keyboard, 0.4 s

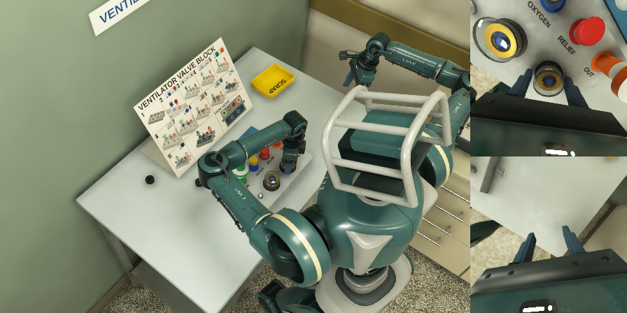R 396 1147 1093, -25 97 -2, -10 0 99, 53. L 174 1239 847, 1 100 0, 15 0 99, 62. Base. Camera 1299, 0 82 58, 100 1 0

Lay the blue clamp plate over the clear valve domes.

L> a5 r40 w2 q3 x17
